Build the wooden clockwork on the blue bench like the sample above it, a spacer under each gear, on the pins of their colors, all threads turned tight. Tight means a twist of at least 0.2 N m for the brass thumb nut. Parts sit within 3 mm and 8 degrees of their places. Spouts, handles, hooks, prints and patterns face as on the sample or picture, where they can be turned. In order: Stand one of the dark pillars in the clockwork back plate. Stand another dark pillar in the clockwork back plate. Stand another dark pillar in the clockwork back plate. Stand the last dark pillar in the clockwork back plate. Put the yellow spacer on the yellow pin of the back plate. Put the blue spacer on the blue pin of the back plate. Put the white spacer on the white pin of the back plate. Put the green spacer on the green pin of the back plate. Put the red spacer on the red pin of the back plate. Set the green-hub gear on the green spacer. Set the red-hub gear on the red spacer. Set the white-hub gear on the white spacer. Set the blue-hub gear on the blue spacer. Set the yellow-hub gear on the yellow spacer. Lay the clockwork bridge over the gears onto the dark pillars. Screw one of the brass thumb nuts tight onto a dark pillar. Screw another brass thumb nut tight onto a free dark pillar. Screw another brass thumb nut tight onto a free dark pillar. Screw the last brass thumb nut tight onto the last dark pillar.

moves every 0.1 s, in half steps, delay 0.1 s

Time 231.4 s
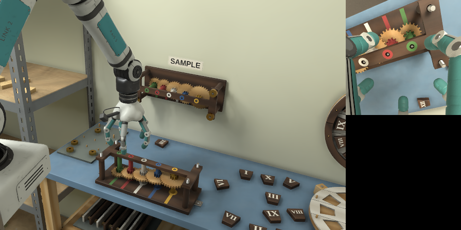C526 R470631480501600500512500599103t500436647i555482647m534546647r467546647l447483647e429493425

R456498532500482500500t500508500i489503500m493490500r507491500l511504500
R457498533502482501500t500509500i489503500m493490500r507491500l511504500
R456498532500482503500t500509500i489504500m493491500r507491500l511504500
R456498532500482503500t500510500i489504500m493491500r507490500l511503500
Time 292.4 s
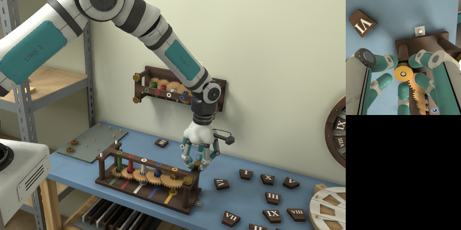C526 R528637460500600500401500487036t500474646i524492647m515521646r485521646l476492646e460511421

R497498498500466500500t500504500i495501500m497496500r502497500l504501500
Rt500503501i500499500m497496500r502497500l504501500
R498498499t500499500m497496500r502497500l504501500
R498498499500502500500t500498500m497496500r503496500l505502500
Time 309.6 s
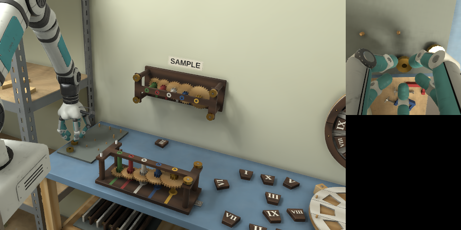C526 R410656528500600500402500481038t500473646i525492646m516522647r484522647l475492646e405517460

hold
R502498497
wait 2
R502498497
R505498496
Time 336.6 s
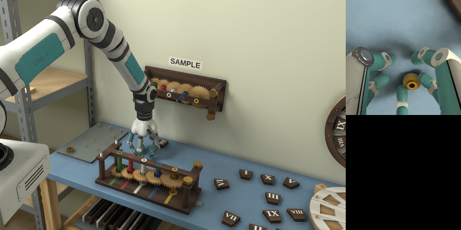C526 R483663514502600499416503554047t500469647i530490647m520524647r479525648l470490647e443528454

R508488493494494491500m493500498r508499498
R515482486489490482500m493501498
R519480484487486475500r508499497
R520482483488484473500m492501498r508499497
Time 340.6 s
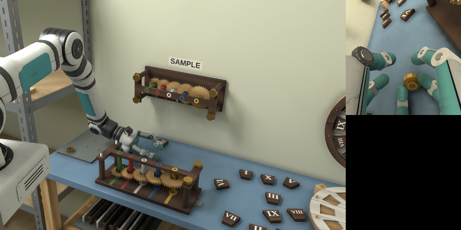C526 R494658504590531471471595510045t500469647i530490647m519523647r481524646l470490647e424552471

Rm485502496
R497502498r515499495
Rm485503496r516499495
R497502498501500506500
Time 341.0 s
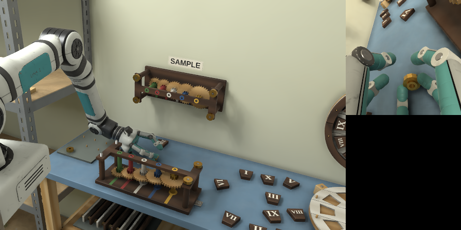C526 R494658504590531471471595510045t500469647i530490647m519523646r481524647l470490647e423552471

R500502497504500515500m485504496
R500500497504500515500r516500495
R496500499
R493502500
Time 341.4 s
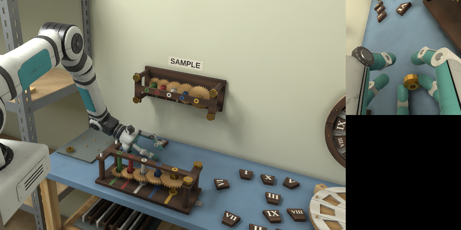C526 R493659504587539472462592512047t500469647i530490647m519525646r481525646l470490647e424548470

R492502501m484503497
R492502501r516500496
R496502499502500501500m484504497
Rr517501496
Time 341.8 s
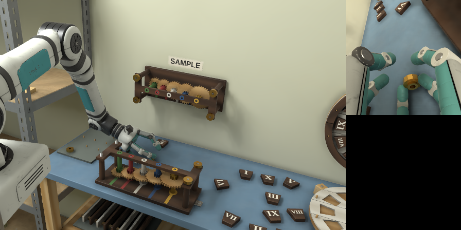C526 R492659505587539471462592512046t500469647i530490647m519524646r481524646l470490647e423548470

hold
hold
R498498499t500497500i503499500m485507498r515504496l497499500
R498496499t500493500i506498500m488511498r513508497l494498500
R500494497t500490500i509497500m491515498r510511497l491497500
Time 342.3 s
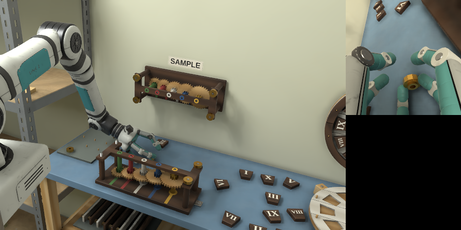C526 R492659505587540472462592512048t500468647i530490647m519525646r481525646l470490647e423547470

R500494497t500491500i509497500m493516498r508512497l491497500
R500496497m494515498r507511497
R498498499m495513499r506509498
R498498499m495511499r506508499
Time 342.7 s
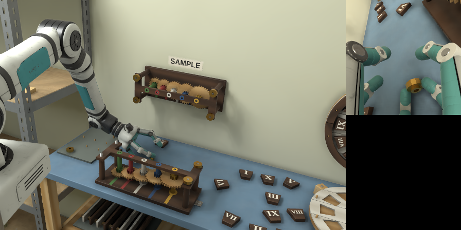C526 R492657504587540472462592512065t500457647i540487647m520534646r480534645l460487647e423546470

R498496499m495510499r506508499
hold
R500498497500500503500m495508500r505505500
R504500495505500514500m495506500r504503500
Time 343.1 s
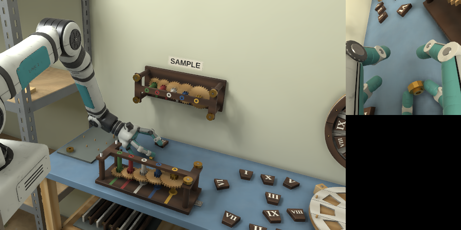C526 R492656505587540472462592512072t500457647i541487647m520540645r481540645l459487647e423545470

R508502493508500526500m496504500r503502500
R510502493510500533500m497502500r503500500
R512502494512500534500m499501501r502499501
R514500495512502534500m500499501r496495501
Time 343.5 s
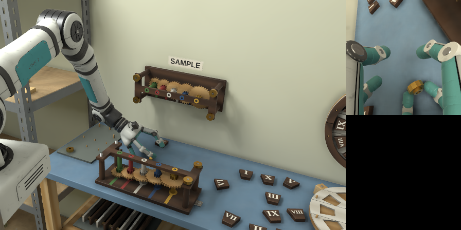C526 R493657504579555474447583516074t500457647i541487647m518543646r482542645l459487647e426537466

R512500494512502534500m502498501r495494501
R512502494512500534500m505494501r494495501
R512502494512500534500m506493500r497497500
R511504496512500534500m505495500r498499500
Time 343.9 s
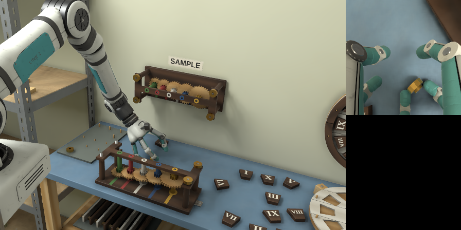C526 R495658503562576479428565523072t500457647i541487647m520540647r477536647l459487647e432529460

R509504494512500534500
R509506494511500536500m501499500
R511506496511500536500
R508506496512500534500
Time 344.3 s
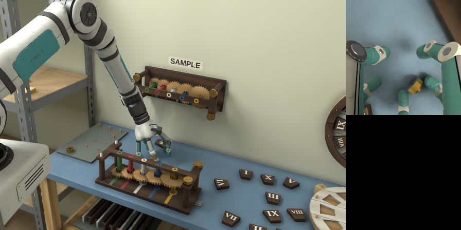C526 R497660503540591486414542528071t500457647i541487647m525535647r475535647l459487647e439525454

R506506495512500534500
R506506495511500531500
R505508496509500527500
R503504500507500518500
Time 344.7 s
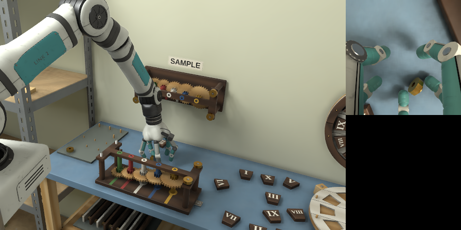C526 R498662502516599494406517531071t500457647i541487647m525535647r475535647l459487647e447526450

hold
hold
hold
hold
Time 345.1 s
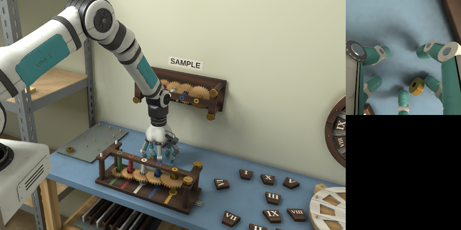C526 R498663502508600497405509531071t500457647i541487647m525535647r475535647l459487647e450527449

hold
R497498498
hold
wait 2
R500498503500484500500
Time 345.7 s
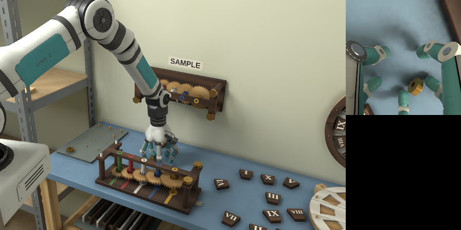C526 R498663502508600497405509531071t500457647i541487647m525535647r475535647l459487647e449527449

R501498506502466501500
R501500506502462501500
R501500506502466501500
R499500504500480500500
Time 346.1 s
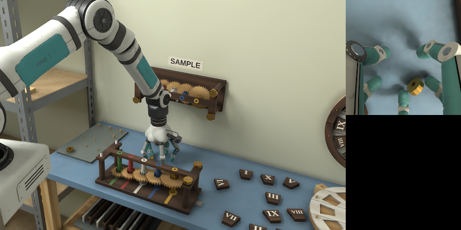C526 R498663504508600499401508512071t500457647i541487647m525535647r475535647l459487647e450527449

R498498499500494500500
hold
Rt500502500i498501500m499498500r501498500l502501500
Rt500506500i494502500m497495500r503495500l505502500
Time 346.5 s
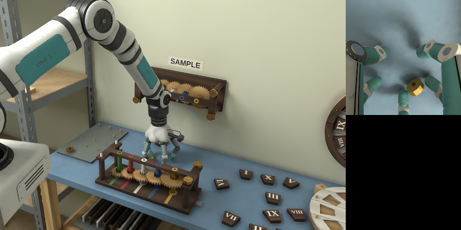C526 R498663504508600500400508503071t500457647i541487647m525535647r475535647l459487647e450527449

Rt500509500i491503500m495493500r505493500l509503500
Rt500506500i494502500m497495500r503496500l505502500
Rt500506500i494502500m496495500r503495500l505502500
Rt500502499i497501499m498498499r502498499l503501499
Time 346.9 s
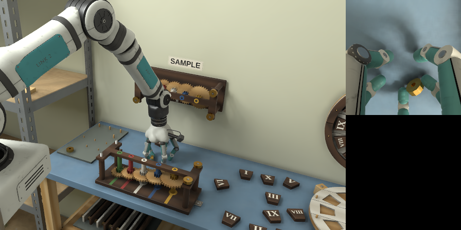C526 R498663504508600500400508503056t500465647i534489647m522529647r479529647l466489647e450527449

Rt500504499i494502498m496495498r504495498l506502498
hold
Rt500503499l504501499
Rr503498499
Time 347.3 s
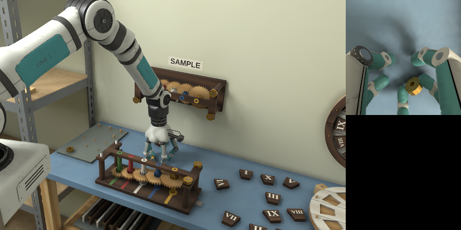C526 R498663504508600500400508503048t500469646i528491645m520525646r480525646l471491645e450527449

hold
hold
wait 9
R498490499
R498484499
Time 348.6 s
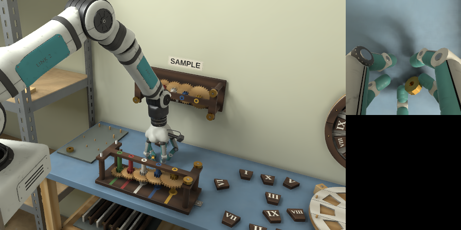C526 R498663504508600500400508503046t500471645i527491645m520525646r480524646l473491645e450527449

R498488499
hold
hold
R497492498498506489500
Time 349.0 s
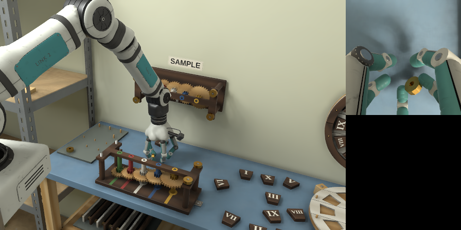C526 R498661504508600500400508503046t500471645i527491645m520525646r480524646l473491645e449526448

R494490495497512475500
R491488496496514469500
R491490496497514468500
R492490497495514466500
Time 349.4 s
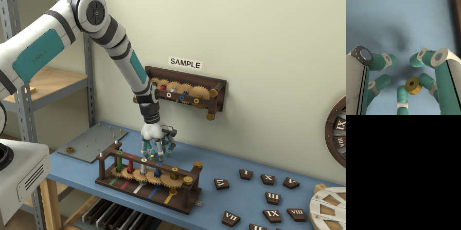C526 R498660504525597496404526511046t500471645i527491645m520525646r480524646l473491645e445523450

R490494497494514468500
R491494498494514468500
R491494498493514467500
R491496498491516468500
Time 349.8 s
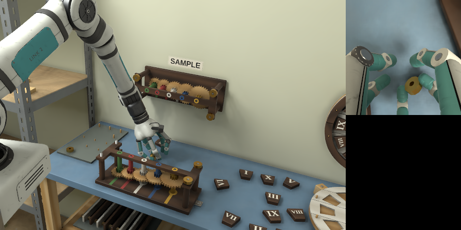C526 R497658503547587489415549519046t500471645i527491645m520525646r480524646l473491645e438523454

R491496498491516468500
R491498498491514468500
R492498501490514470500
R492500501490514470500
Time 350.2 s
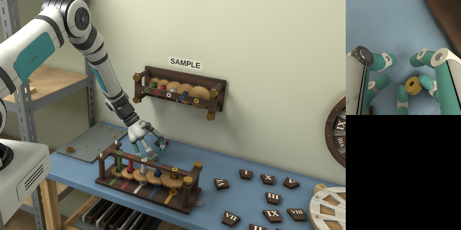C526 R495658503565573477431569523046t500471645i527491645m520525646r480524646l473491645e432529460

R490504500489512472500
R493508500490510477500
R494510501493508482500
R497508498
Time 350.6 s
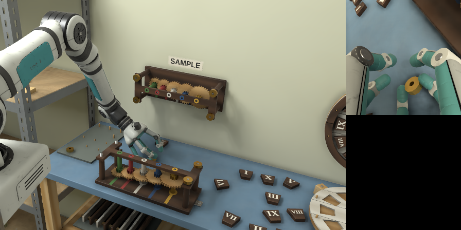C526 R494658503575557466448582523046t500471645i527491645m520525646r480524646l473491645e428540467

hold
R500498497500500500500
hold
hold
R501498498
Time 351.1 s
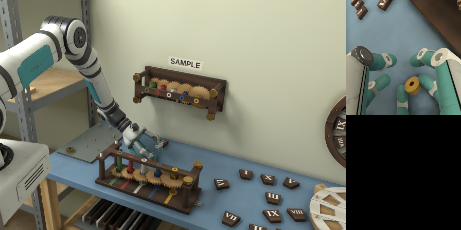C526 R493659503576555464451584523046t500471645i527491645m520525646r480524646l473491645e427543468

R501496498t500497501i503499501m499501500r501502500l497499501
R502494497t500491501i509497501m503506500r497507500l491497501
R504494495t500487501i513496501m505510500r495510500l487496501
R505492496m505509501r495508501
R504492498
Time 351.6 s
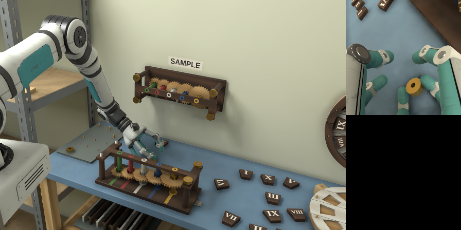C526 R494659503576555464451584523059t500462646i535489646m522530646r478530646l465489646e427542468

R502492497m501502500
R504492495500500503500
R505484496506496512500
R506476495510494523500
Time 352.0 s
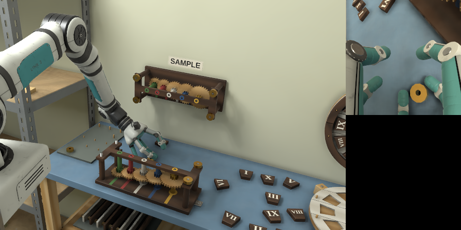C526 R495657503575555465450583523070t500457646i540487646m525535646r475535647l460487646e428541467

R506480495510492530500
R501490498507492533500t500501500i499500500m499499500r501498499l501500500
R497498500506492535500t500505500i496501500m497496500r504495499l504501500
R494502501508490536500t500508500i492502500m495494500r505493500l508502500
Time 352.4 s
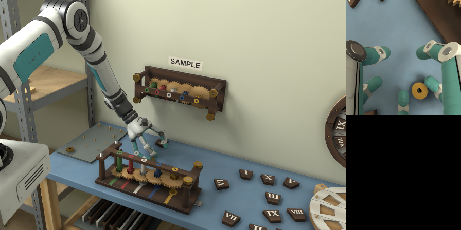C526 R495654503564572473432569525070t500457646i540487646m525535646r475534647l460487646e431529461

R496504499508490536500t500510500i490503500m494492500r506491500l510503500
R496504499507490533500t500511500i489504500m494491500r507491500l511503500
R496504499507490533500t500502499i498501499m499498499r502498499l502501499
R496504499509490534500t500503499i495502499m497496499r503496499l504502499
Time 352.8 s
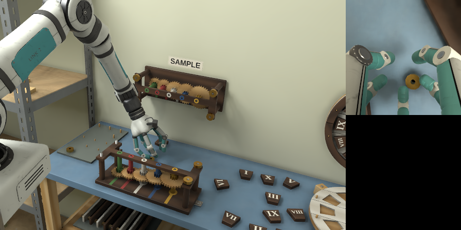C526 R493656503544588481415548522048t500469647i531490647m519526646r481525646l469490646e435524456

R497504500510488533500t500502500i498501500m499499500r501499500l501501500
R497504500510488533500t500503501i497501501m498498501r502498501l503501501
R494504501512488534500t500502501i498501501m498498501l503501501
R496504499511488531500t500502499i496501499m498496499r503496499l504501499
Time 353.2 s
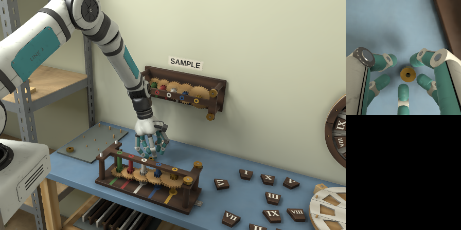C526 R492657504522597490404523517042t500472646i527491646m517524646r484523646l472491646e441522451

R496504499511488528500t500501500i499500500m500499500r500499500l501500500
R496504499510490523500m500499500
R497502500506496512500l500500501
R498498499
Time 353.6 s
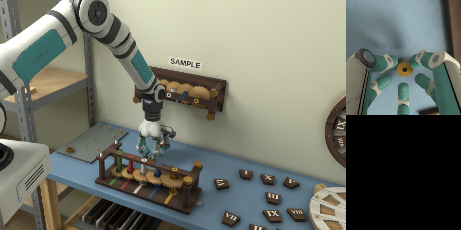C526 R491659504501600499400501509037t500473646i525492646m516522646r485521646l474492646e447523448

hold
hold
R494510501
R492522501
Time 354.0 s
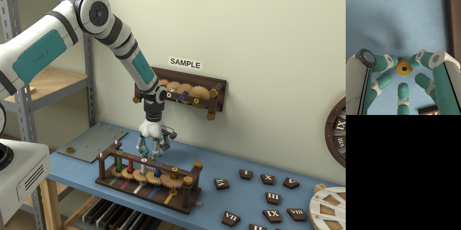C526 R490659505500600500400500509038t500473647i525492647m516521646r484521647l475492647e447523448

R493526500
R497522498t500502500i498501500m499499500r501499500l502501500
R498512499t500505500i495502500m497496500r503496500l506502500
R498504499t500505500
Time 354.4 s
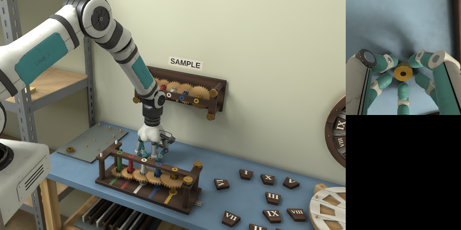C526 R489664505500600500400500509037t500474647i525492647m516521646r484521647l475492647e448526450

Rt500505500i495502500m497496500r503496500l506502500
R500500497t500505500i495501500m497496500r503496500l506502500
Rt500505500i495501500m497496500r503496500l506502500
Rt500501499i498501499m499498499r501498499l503500499
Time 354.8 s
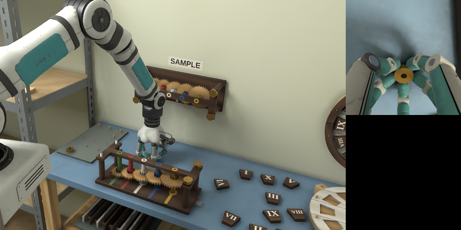C526 R489665505500600500400500509027t500479647i520494647m513517647r487517647l481494647e448527450

Rt500508495i489504493m493491493r507490493l511503493
R498500496t500514491i480507487m488483487r512483487l520506486
R498488496t500518489i475508483m485479484r515479484l525508483
R498476499i476508484m486480485l524508484
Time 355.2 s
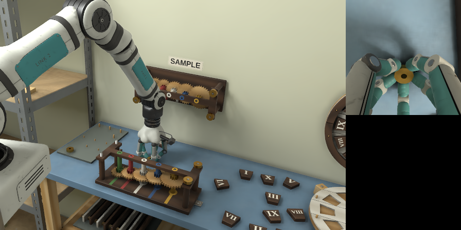C526 R489665505500600500400500509023t500481646i518494646m511516646r489516646l483495646e448527450

R500474500
R500478500
R500486497t500517491i476507485m487479485
hold
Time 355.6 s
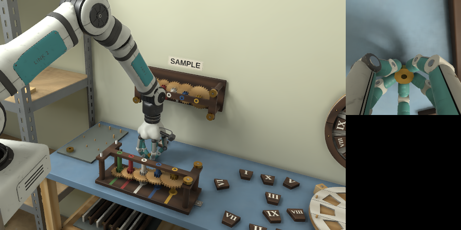C526 R489661505500600500400500509023t500481646i518495646m511516646r489516646l483494646e447524449

hold
hold
R498474499500492500500
R498446499500482500500
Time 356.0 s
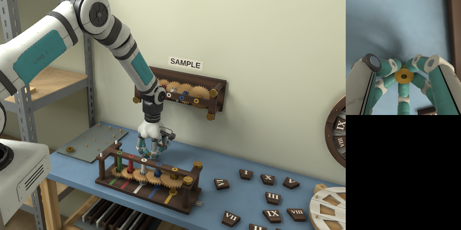C526 R489660505500600500400500509022t500481646i518494646m511516646r489516646l483494646e447524448

R495422496500472500500
R490412490500466500500
R479416482500464500500t500517490m488479485r513479485l523509484
R466432469500464500500
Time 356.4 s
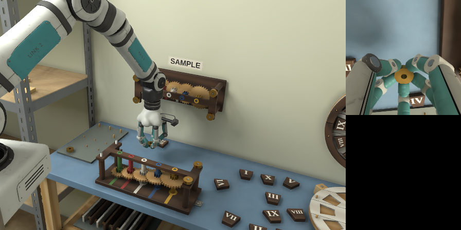C526 R488645504500600500401500489022t500481646i518494646m511516646r489516646l483494646e443514443

R450454457500464500500
R437472447500464500500
R430484440500462500500
R427490434499462502500
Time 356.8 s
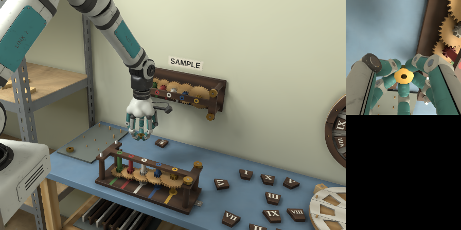C526 R478634495501600500407501462022t500481646i518494646m512516646r489516646l483495646e435501435

R424492432499464502500
R422494434500464500500i477509485r512479485l523508485
R425494436500464500500
R432496441499466502500
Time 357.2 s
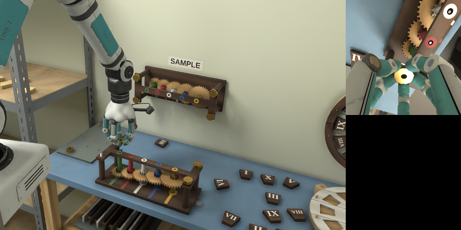C526 R463633483501600500420501440022t500481646i518494646m512516646r489516646l483495646e425492425

R448500453499474502500
R466502469500484500500
R484502485500492500500
R496500495499498502500
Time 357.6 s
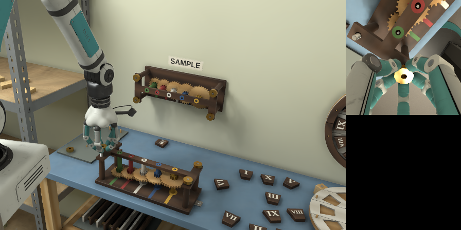C526 R449633471501600501436501423023t500481646i518494646m511516646r489516646l483495646e419487419

hold
hold
hold
hold
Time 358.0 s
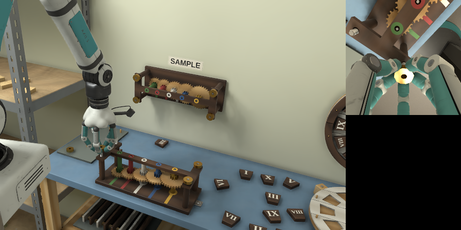C526 R449633470500600500437500422022t500481646i518494646m511516646r489516646l483495646e419487419

R500500497
R500504497
R501508498
R501510498
R501510498
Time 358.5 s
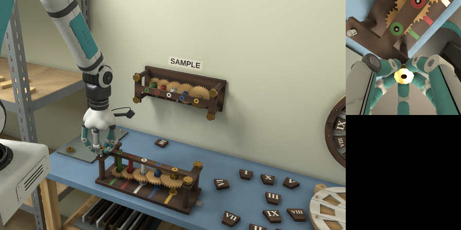C526 R449634470500600500437500422022t500481646i518494646m511516646r489516646l483495646e420488420

R500508497
R500508497
R500510497i477509485m489479486r512479485
R501510498
